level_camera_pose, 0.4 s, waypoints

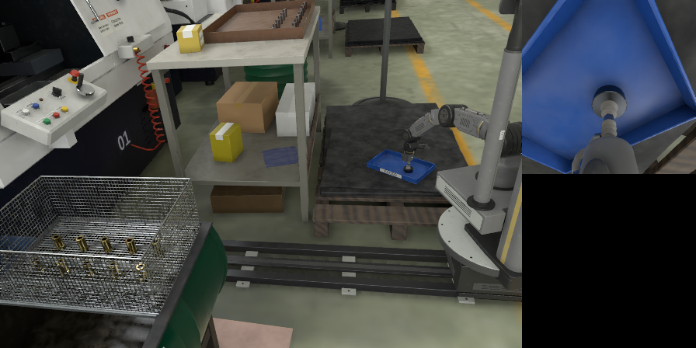R 688 1188 1921, 0 100 1, 32 1 -95, 0. Base. Camera 1246, -5 51 86, 100 9 0
R672797730500600501532501405000 B500500500

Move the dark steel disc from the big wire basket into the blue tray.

R672797730500600500532500405040
